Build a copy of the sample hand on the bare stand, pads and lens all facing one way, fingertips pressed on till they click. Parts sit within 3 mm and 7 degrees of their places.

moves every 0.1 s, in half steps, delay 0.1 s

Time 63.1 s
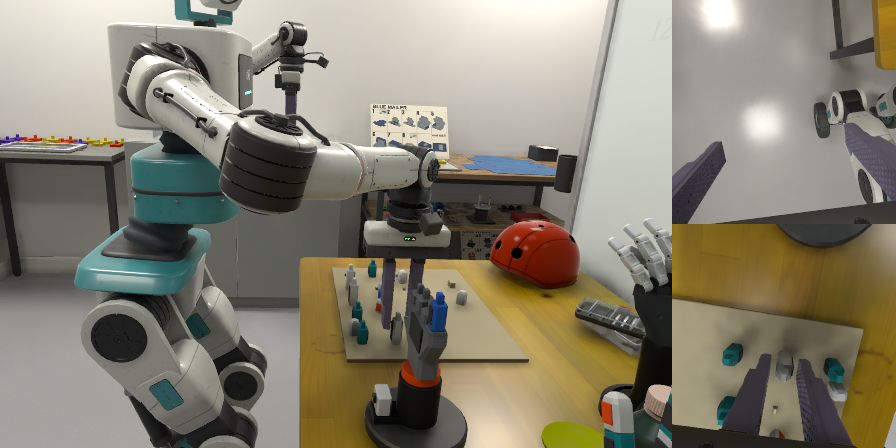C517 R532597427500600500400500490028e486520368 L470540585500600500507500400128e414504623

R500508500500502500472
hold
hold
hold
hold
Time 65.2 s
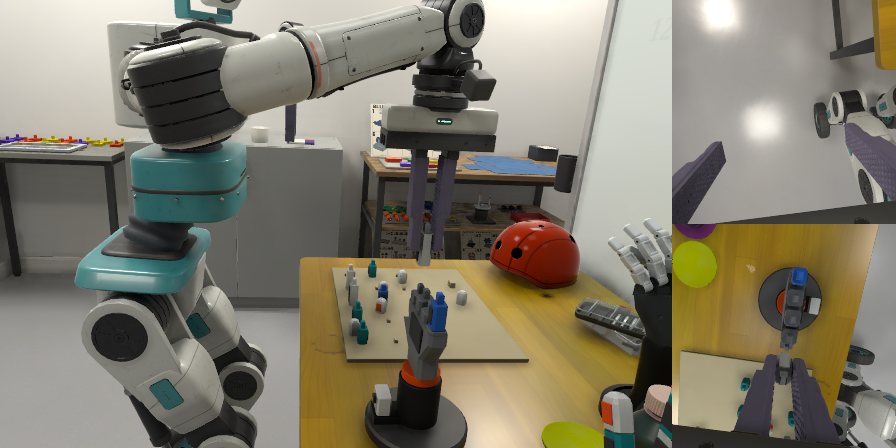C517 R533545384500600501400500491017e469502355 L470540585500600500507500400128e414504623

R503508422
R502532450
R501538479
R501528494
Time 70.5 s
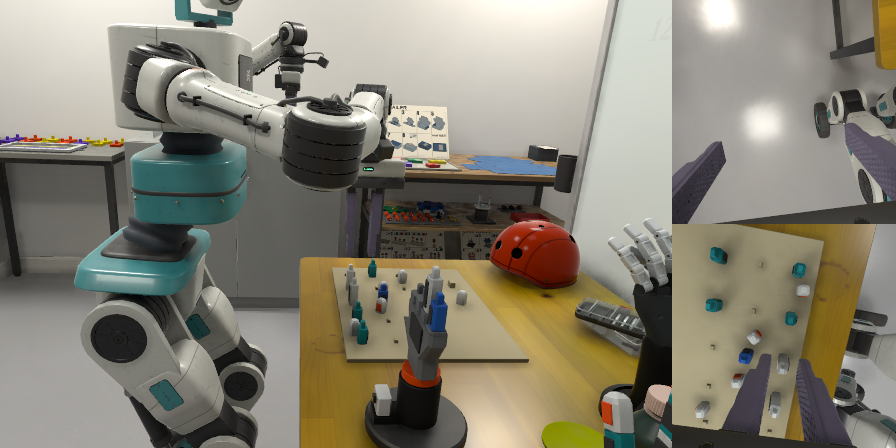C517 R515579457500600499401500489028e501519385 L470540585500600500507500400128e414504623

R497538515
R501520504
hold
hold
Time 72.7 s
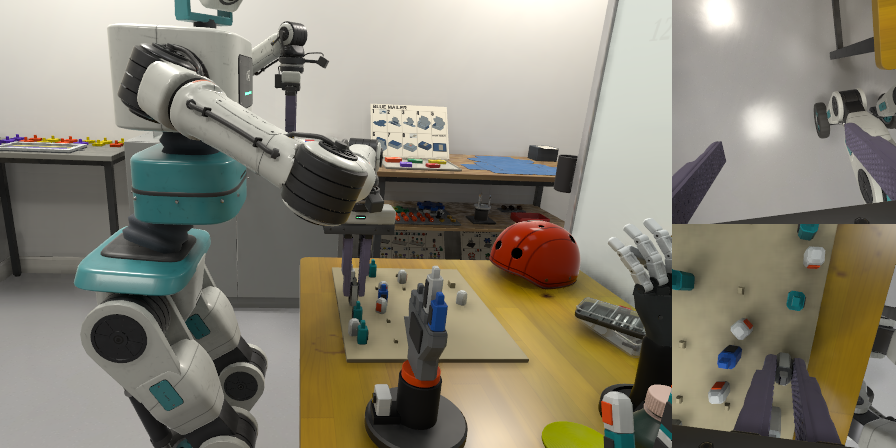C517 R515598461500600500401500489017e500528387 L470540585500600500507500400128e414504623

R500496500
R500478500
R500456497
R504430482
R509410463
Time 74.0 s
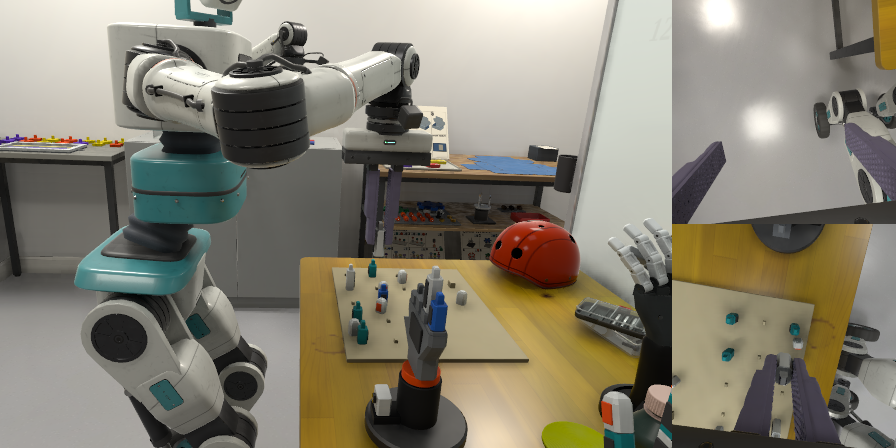C517 R524555421500600501401500489017e480506362 L470540585500600500507500400128e414504623

R527448391
R526454389
R524460390
R523468396
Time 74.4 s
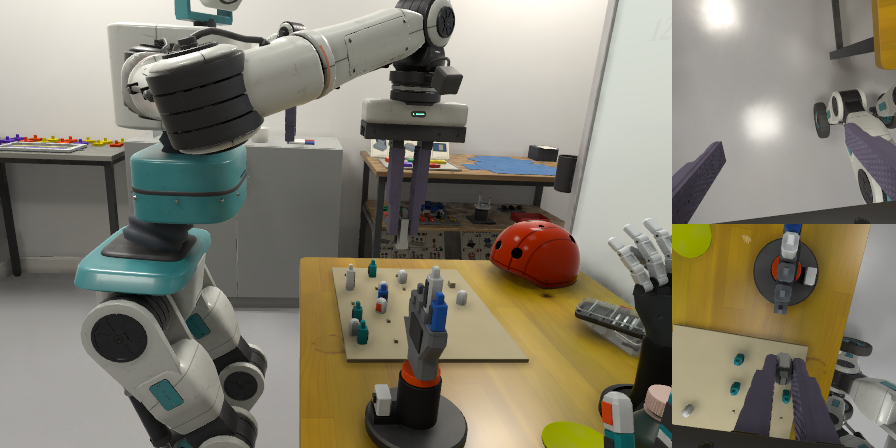C517 R529545397499600501401500489017e471503357 L470540585500600500507500400128e414504623

R521482413
R517498431e484494495
R509520460e485496494
R505536484
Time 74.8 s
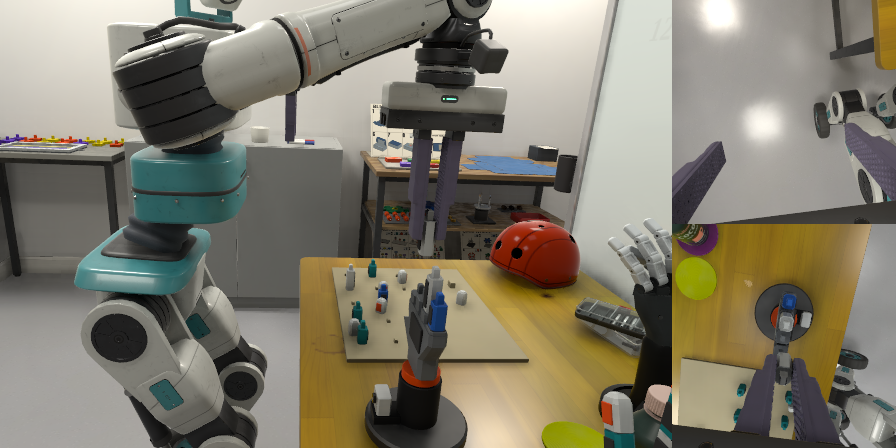C517 R532543383499600501401499489017e467501355 L470540585500600500507500400128e414504623

R502542496
R500534500
R500520500
hold
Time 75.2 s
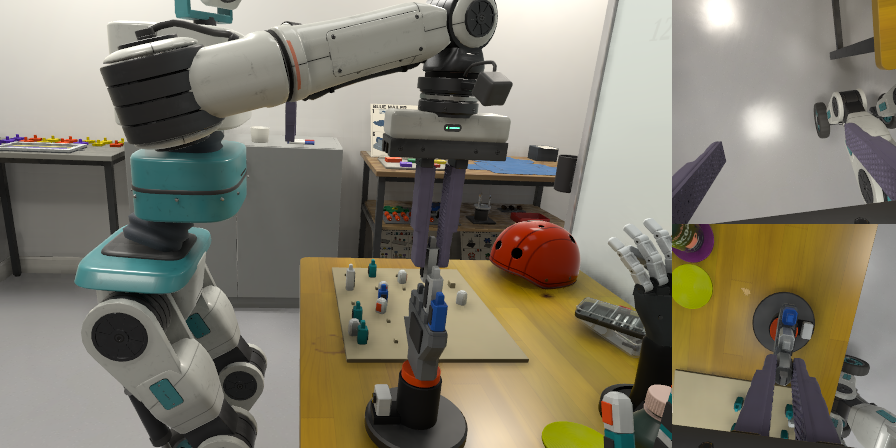C517 R533551382500600500401500489017e465503354 L470540585500600500507500400128e414504623

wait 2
R500500500
R501504502
R501508502
R500510500
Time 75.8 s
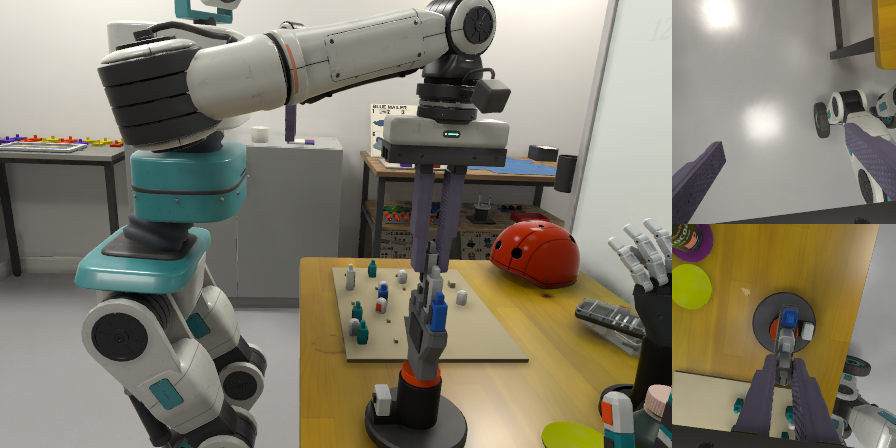C517 R533552382500600500401500490017e465503354 L470540585500600500507500400128e414504623

R500510500
R500510500
R500510500
R500510500
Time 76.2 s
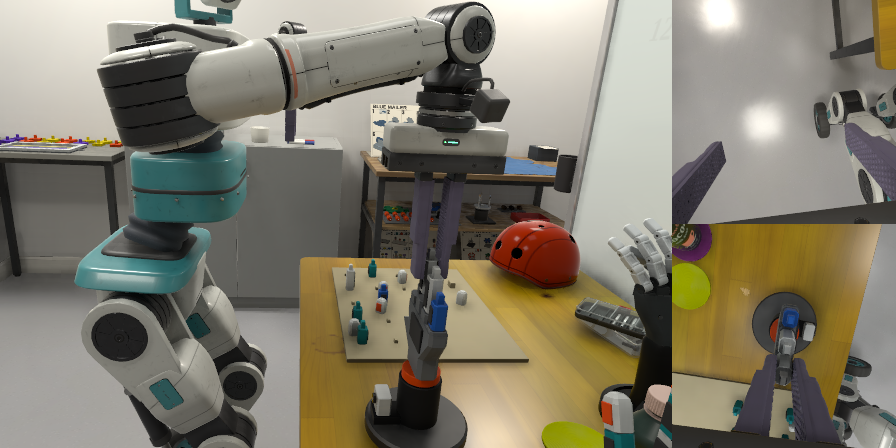C517 R533554382500600500401500489017e465503354 L470540585500600500507500400128e414504623

R500510500
R500510500
R500508500
hold
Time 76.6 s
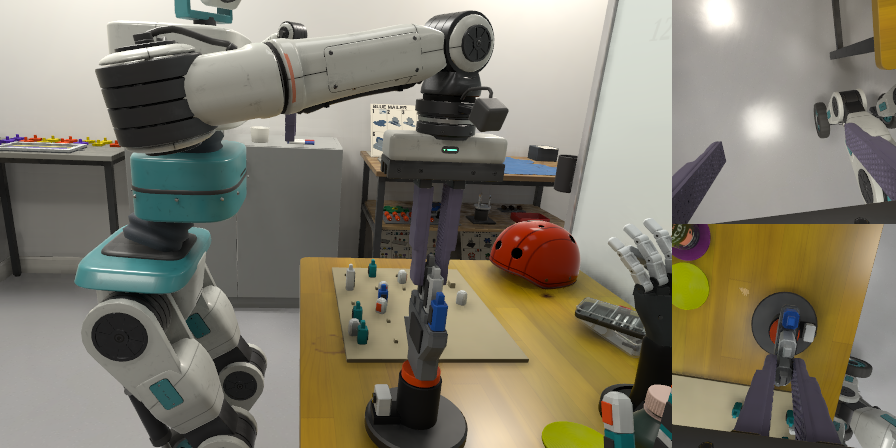C517 R533555382500600500401500489017e465504354 L470540585500600500507500400128e414504623

hold
R502502499
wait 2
R500502500
R500500500
hold
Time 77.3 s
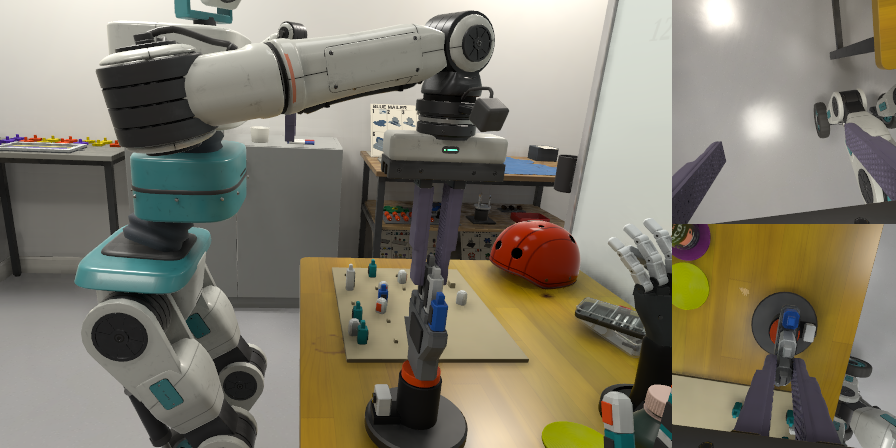C517 R533555382500600500401500489017e465504354 L470540585500600500507500400128e414504623

L500500500
hold
R500500500500500500515
R500500500500500500511
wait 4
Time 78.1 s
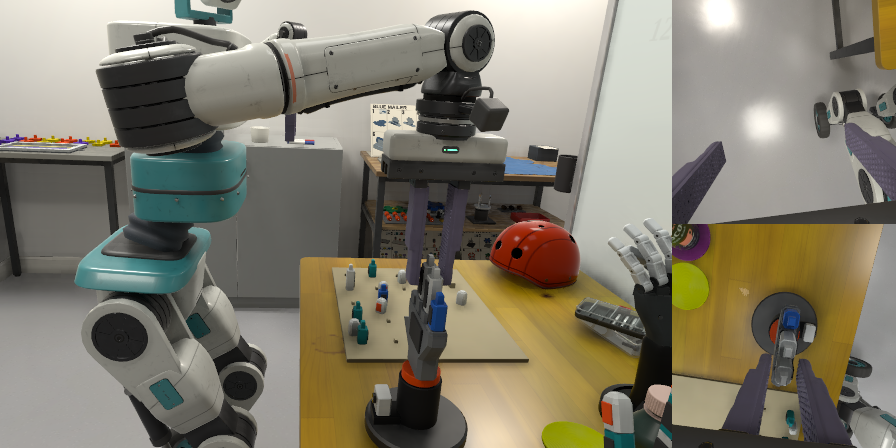C517 R533555382500600500401500489028e465504354 L470540585500600500507500400128e414504623

R500496500
R500482500
R500466503
R498458507
R496460518
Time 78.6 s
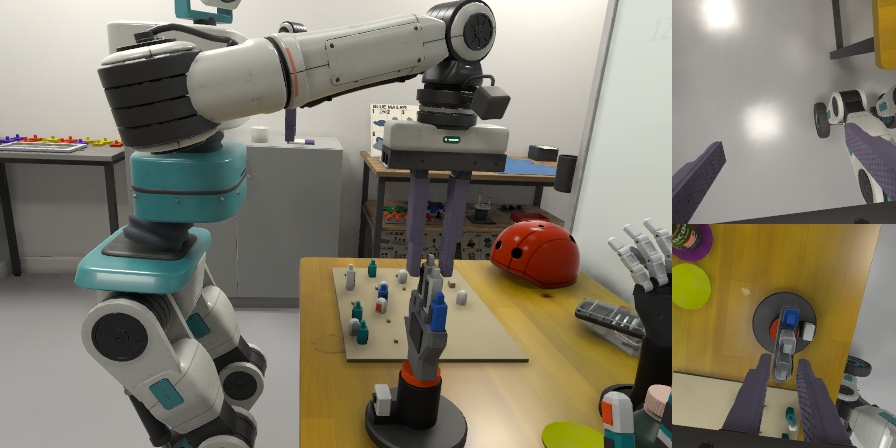C517 R533550382500600500401500489028e466503354 L470540585500600500507500400128e414504623

R491476550
R485494582500502500500
R478510606
R476520620
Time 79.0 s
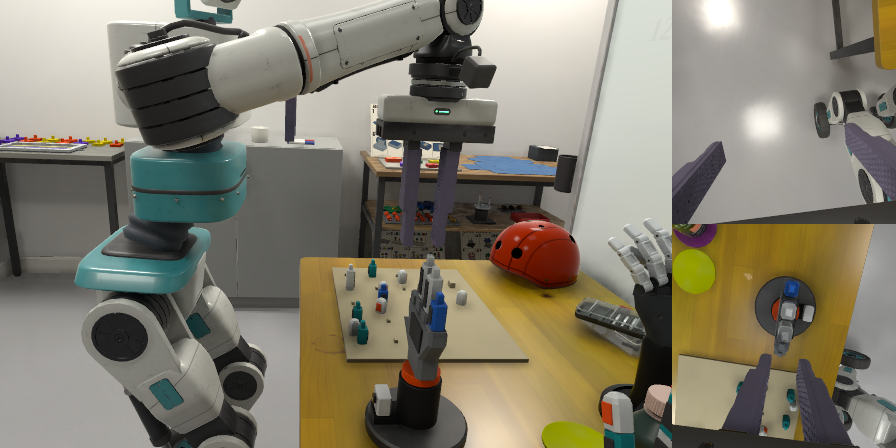C517 R530546395500600500400500490028e471503357 L470540585500600500507500400128e414504623

R476528625
R474532624e557508534
R476536622
R477538621
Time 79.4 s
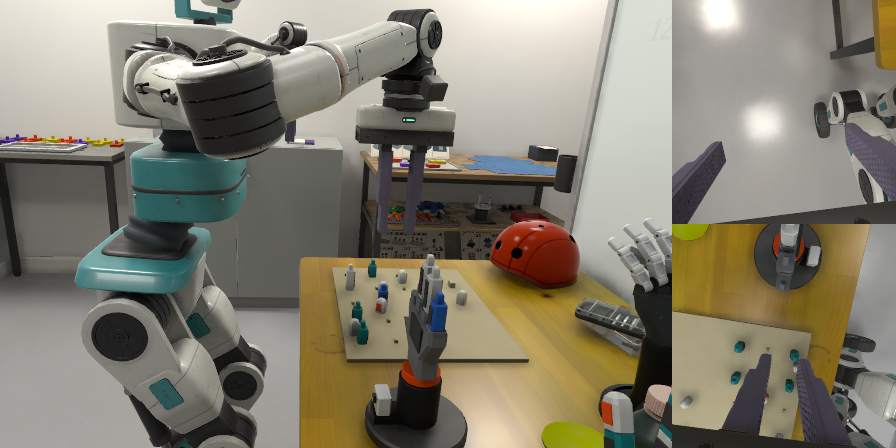C517 R525552422500600499400500490028e484505365 L470540585500600500507500400128e413503623

R476542620
R476546620
R477550617
R478552616e559526586
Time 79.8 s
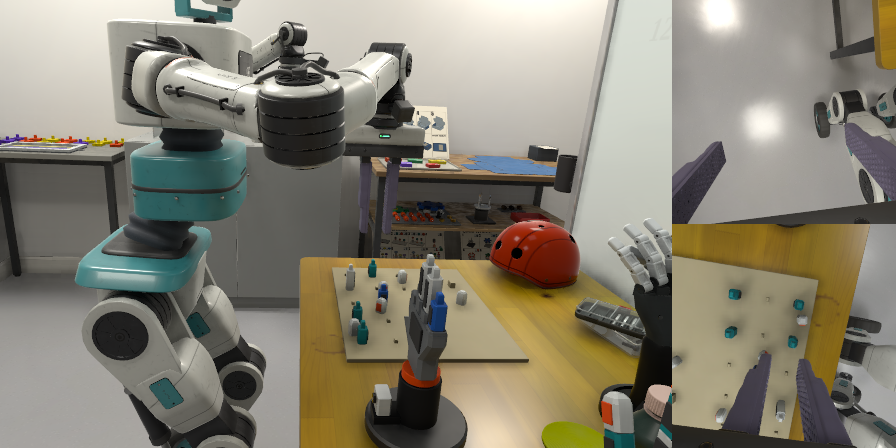C517 R520562448500600499400500490028e499511381 L470540585500600500507500400128e413503623

R477560611e550528588
R480564604
R484566583
R489564561
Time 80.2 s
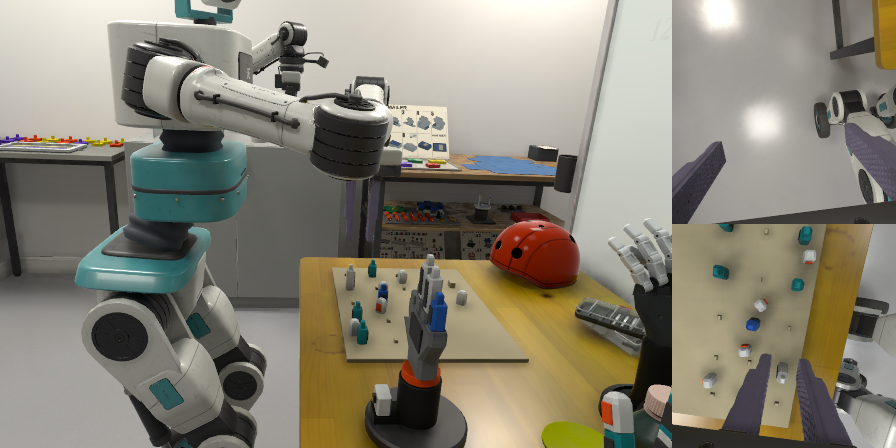C517 R514577473500600499400500490028e509518399 L470540585500600500507500400128e414504623

R495552536
R498536517
R498520504
hold
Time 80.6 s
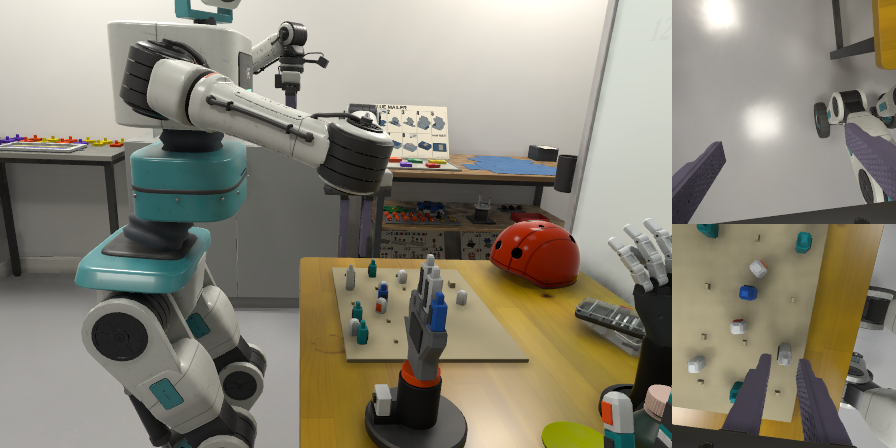C517 R514585478500600500400500490028e509523404 L470540585500600500507500400128e414504623

R502500499
hold
R500500500500502500500
R500500500
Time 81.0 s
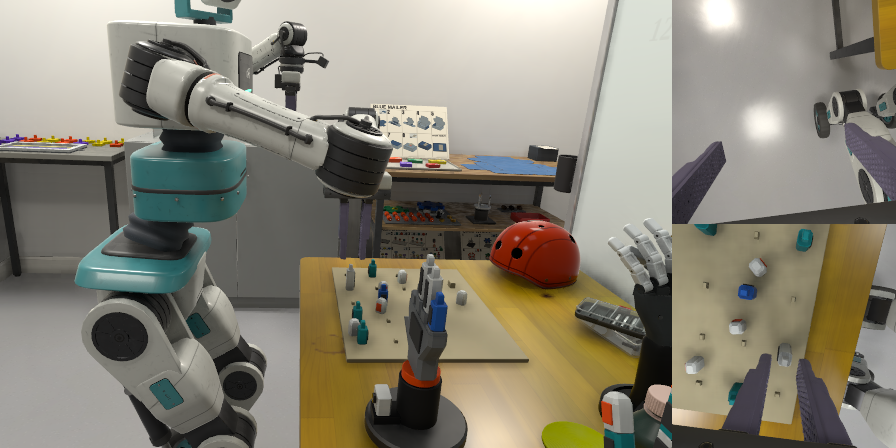C517 R514586478500600500400500491028e509523403 L470540585500600500507500400128e413504623

R500508500
R501522502
R501536502
R500542500
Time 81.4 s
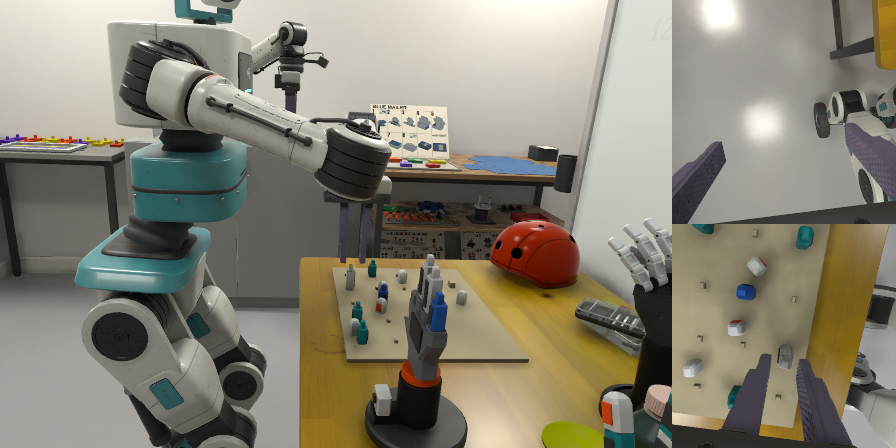C517 R514591478500600500400500491028e508525404 L470540585500600500507500400128e413504623

R500540500
R500532500
R500522500
R500514500500500500472
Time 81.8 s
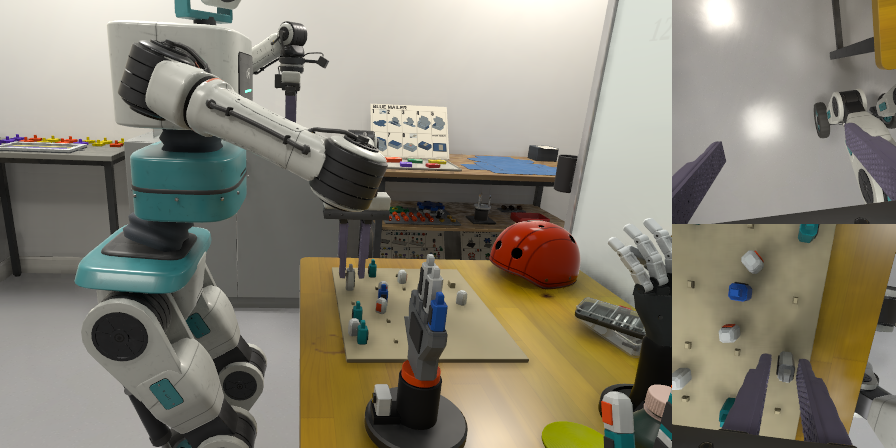C517 R514598478500600500400500491028e507528404 L470540585500600500507500400128e413504623

hold
R500502500
hold
hold
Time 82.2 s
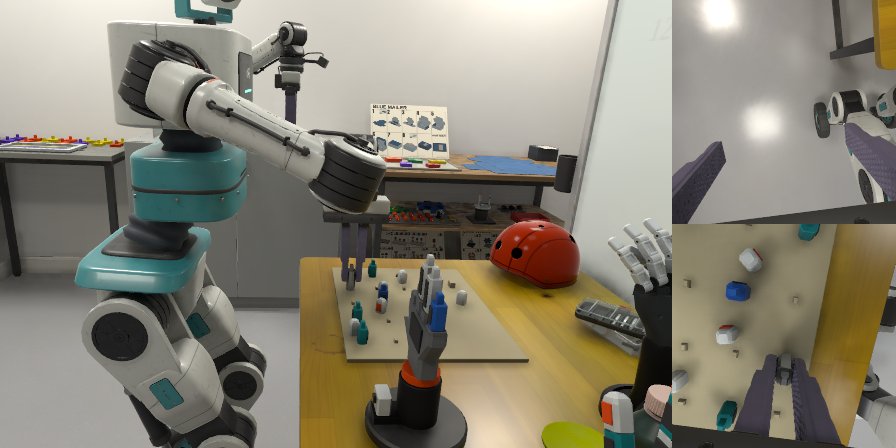C517 R514598478500600500400500491017e507528404 L470540585500600500507500400128e413504623

R500486500
R499464498
R503440488502516499500
R506420472500542500500
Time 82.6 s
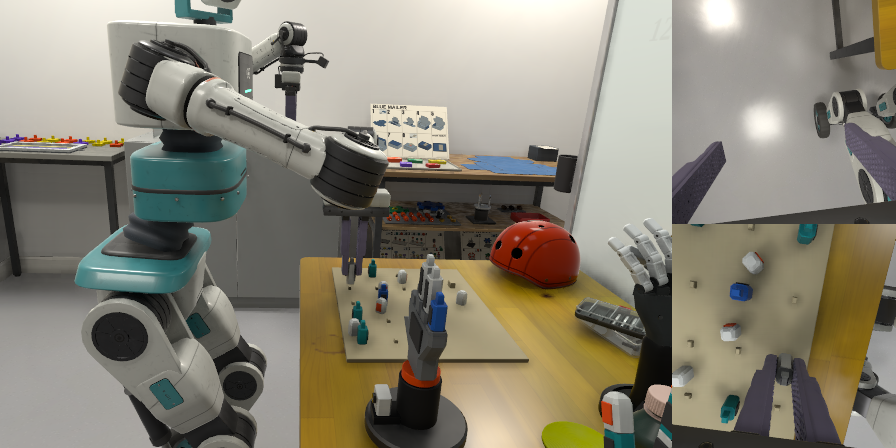C517 R514591477501600500400501496017e508525402 L470540585500600500507500400128e413504623

R510416454498564501500
R512424437498574501500
R514432426500576500500
R516436422500576500500
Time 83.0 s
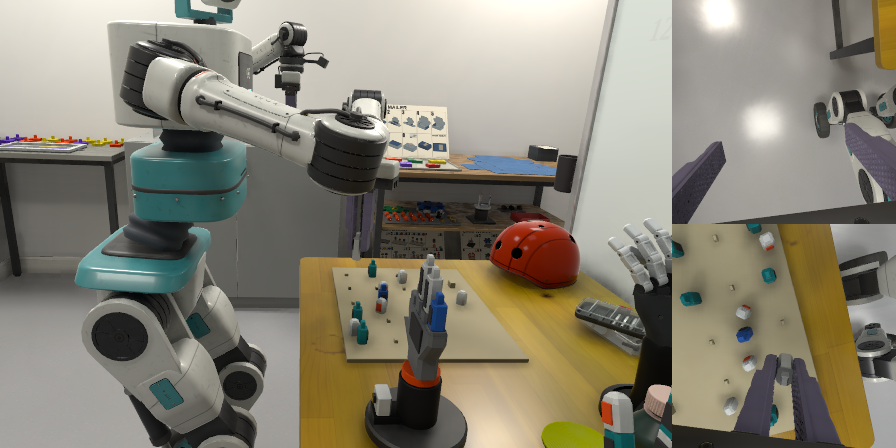C517 R516574465501600501411500546017e505518391 L470540585500600500507500400128e413504623

R518442418498578501500e469452430
R518446415498578501500e465442436
R517448414500578503500
R517450411498578501500
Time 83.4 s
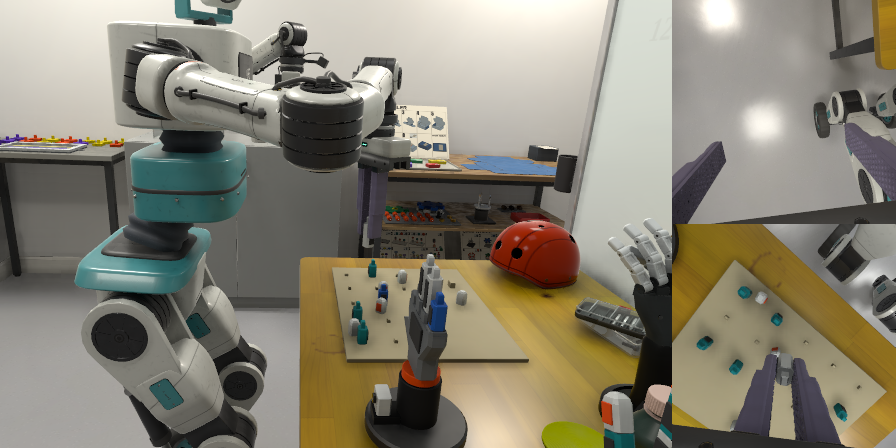C517 R521560444500600501459499591017e496509376 L470540585500600500507500400128e414504623

R519454410498576501500
R520456411498576501500
R518460413498578501500
R517462411498578501500
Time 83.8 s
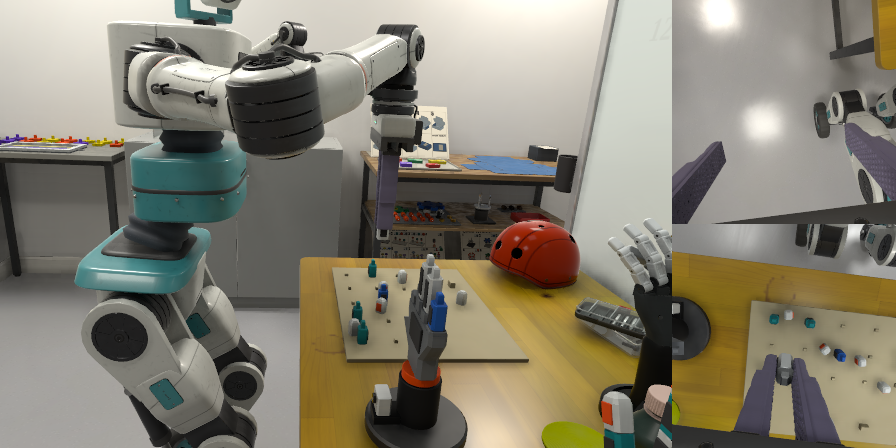C517 R524552427500600500509500600017e485504366 L470540585500600500507500400128e414504623

R518464413499576498500
R517468414497576500500
R518472415498576501500
R518474418500576500500
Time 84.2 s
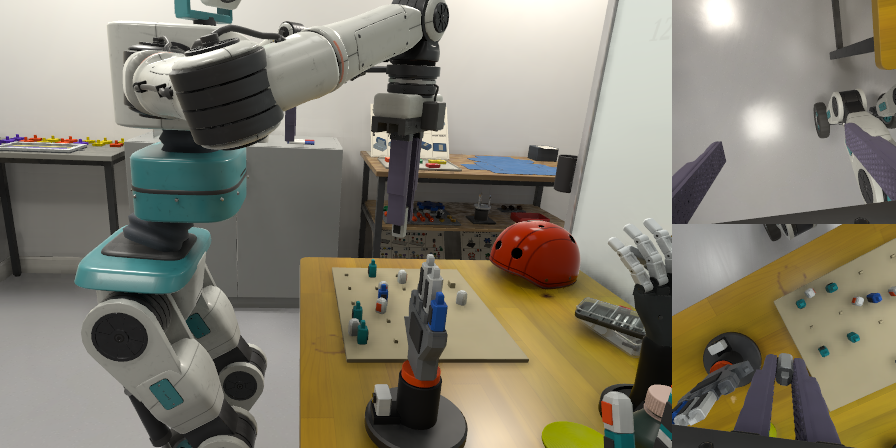C517 R528544408500600501563500578017e476502359 L470540585500600500507500400128e414504623

R516480422499576498500
R515484428497576500500
R515492438498572501500
R511504449498568501500
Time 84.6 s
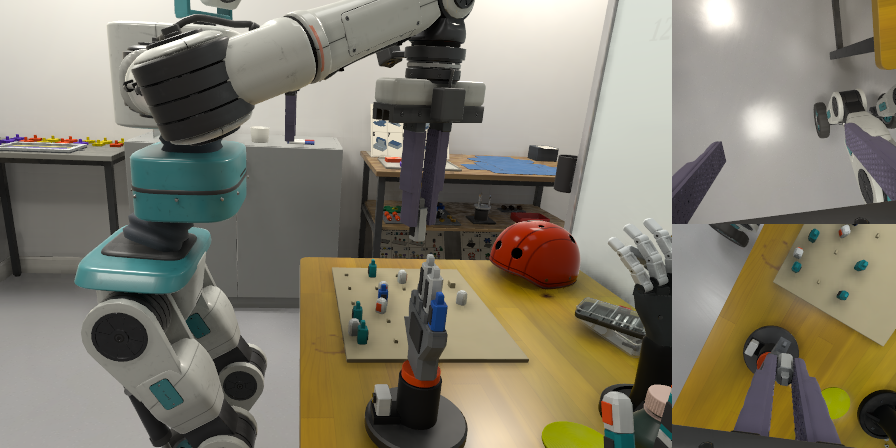C517 R531541392500600501595500531017e471501357 L470540585500600500507500400128e414504623

R506524465497548500500
R502544486499520498500
R500550497
R501544502
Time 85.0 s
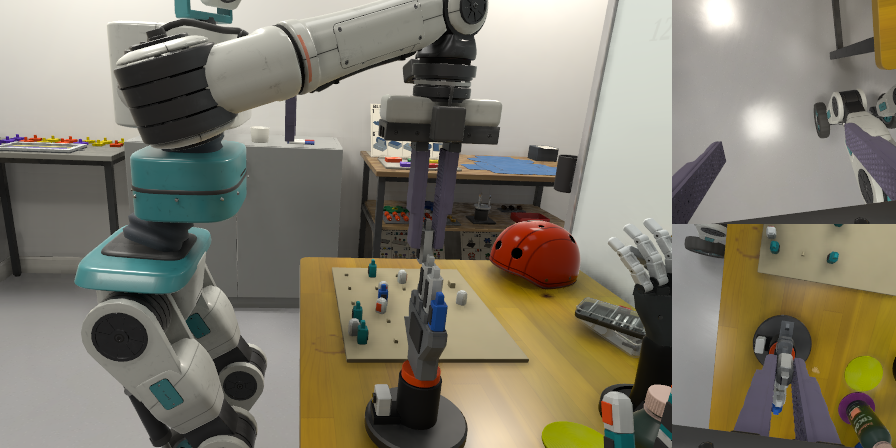C517 R532550388500600500599500510017e468503355 L470540585500600500507500400128e414504623

R501528502500500500500
R500512500
hold
hold
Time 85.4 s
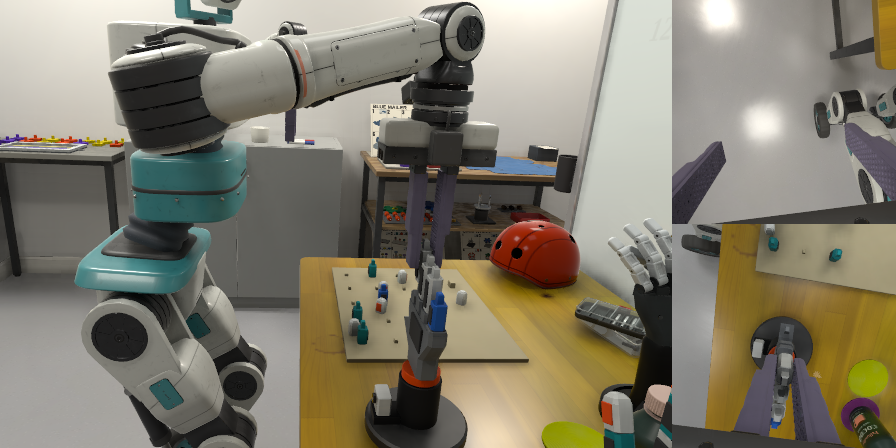C517 R532553388500600500600500510017e467503355 L470540585500600500507500400128e414504623

hold
R500500500
R500504500
R500508500500502500500
R500510500
R500510500
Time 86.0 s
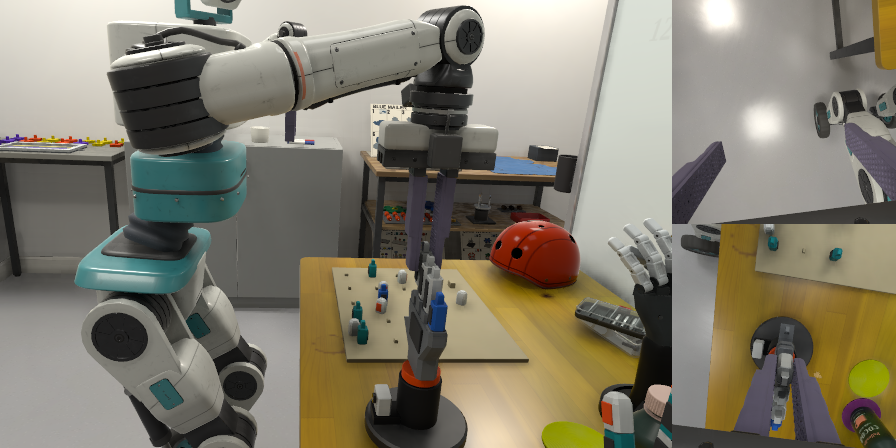C517 R532554388500600500600500509017e467504355 L470540585500600500507500400128e414504623

R501510502
R502512499
R502510499
R500510500
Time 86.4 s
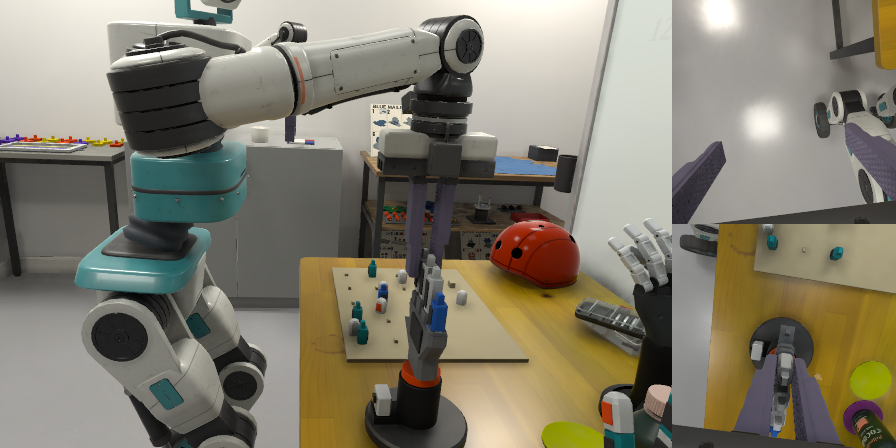C517 R532556388500600500600500509017e467504355 L470540585500600500507500400128e414504623

R500510500
R500508500
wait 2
R502502499
hold
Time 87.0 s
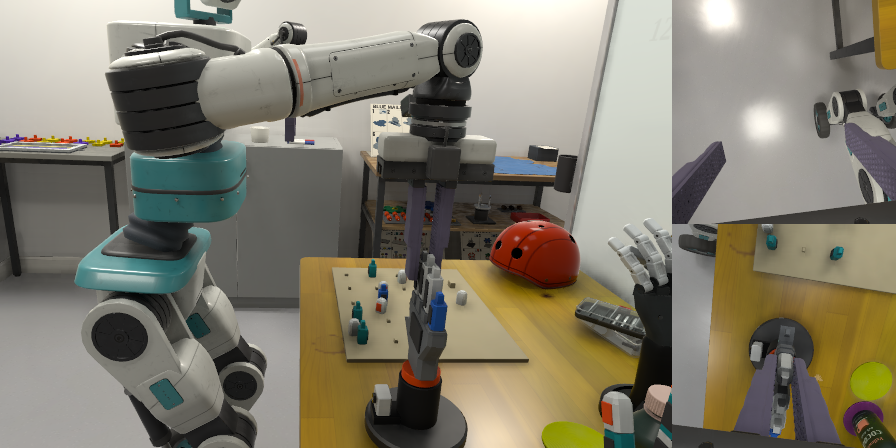C517 R532557388500600500600500509017e467504355 L470540585500600500507500400128e414504623

hold
R500502500
R500500500
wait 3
R500500500500500500514
R500500500500500500506
hold
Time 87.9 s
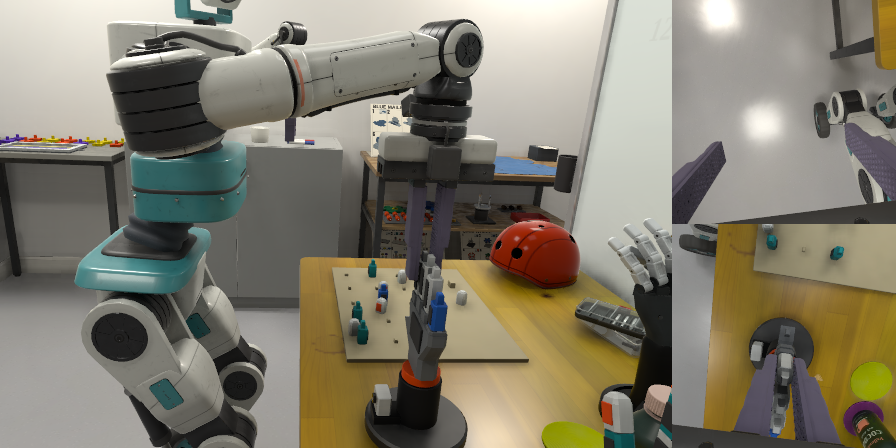C517 R532557388500600500600500509017e467504355 L470540585500600500507500400128e414504623

hold
hold
R500488500
R500472500
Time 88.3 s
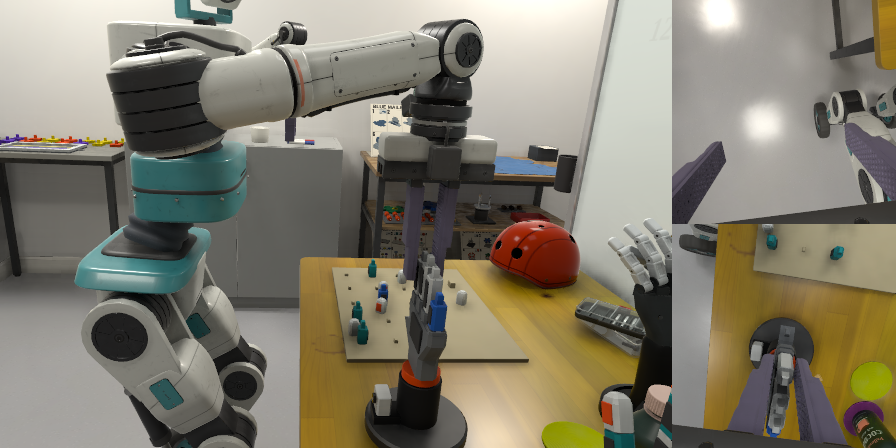C517 R532556388500600500600500509023e467504355 L470540585500600500507500400128e414504623

R499454506500494500500
R500440513500486500500
R499450538500470500500
R499474571500450500500
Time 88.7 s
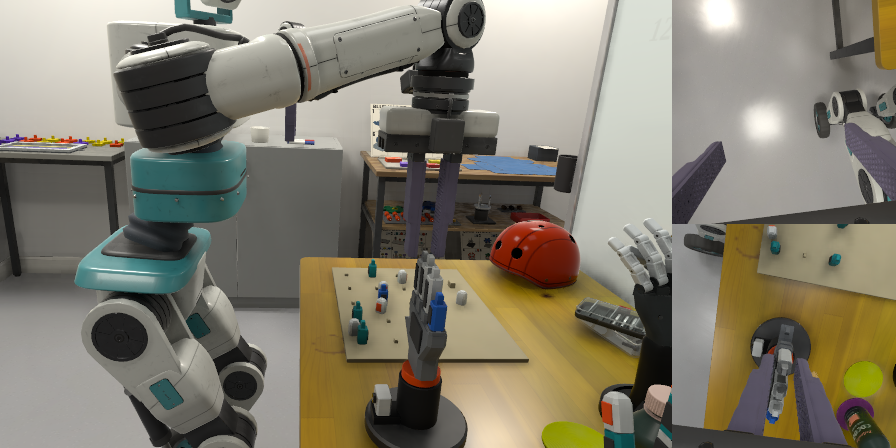C517 R532545392500600500598500521023e471502356 L470540585500600500507500400128e414504623

R498502595500438500500
R497522611500434500500
R498536615500436500500
R497546614500438500500
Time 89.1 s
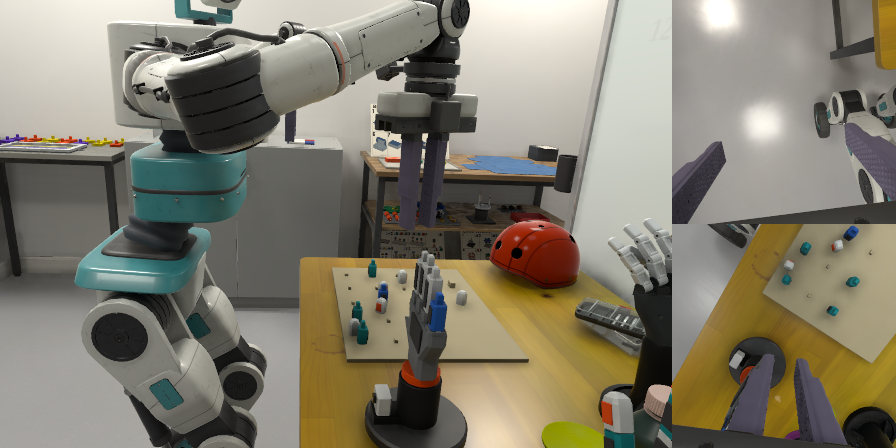C517 R532547412501600500581500559023e482505363 L470540585500600500507500400128e414504623

R497554611501440502500e557520547
R498558608501444502500e555520551 Le501500502
R498564605502444499500
R500568601502444499500
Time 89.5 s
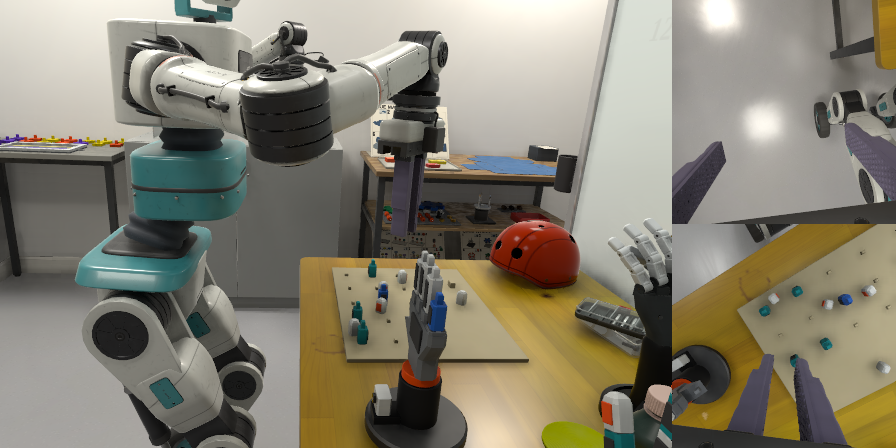C517 R531559436500600499547501588023e495510375 L470540585500600500507500400128e414504623

R498572595503446500500
R497580588503448500500
R498580572502452499500
R500574553502460499500
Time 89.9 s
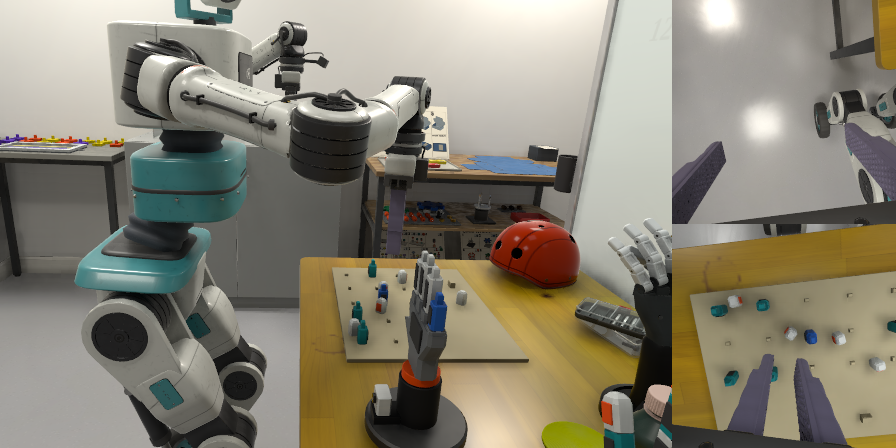C517 R531578458499600499503501600023e503518388 L470540585500600500507500400128e414504623

R502558532502474499500
R501542514502486499500
R501524504
hold
